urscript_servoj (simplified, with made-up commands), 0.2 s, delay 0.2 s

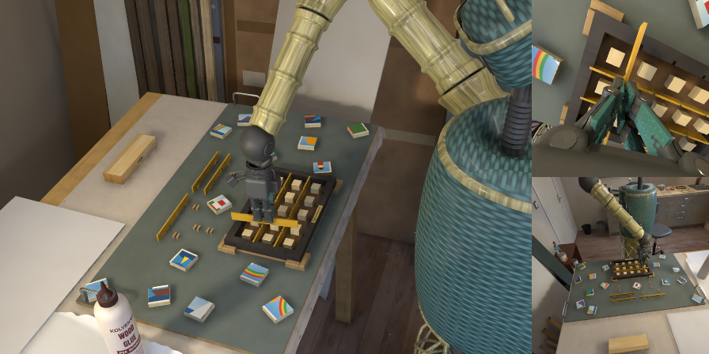R joints 132 21 37 122 -65 -44 64, 599 -69 1011, 0 0 -100, 13 -99 0, 3. Torso joints 716. Base. Camera 86 961 2073, 34 -70 -63, -92 -38 -8
servoj([2.3096, 0.3673, 0.6414, 2.1295, -1.1420, -0.7756, 1.1156])
rq_move(247)
set_torso([0.716])
set_base([0.000, 0.000, 0.0000])

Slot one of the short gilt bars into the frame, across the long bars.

servoj([2.3236, 0.3466, 0.6124, 2.1672, -1.1491, -0.7288, 1.2542])
rq_move(255)
set_base([0.000, 0.000, 0.0003])
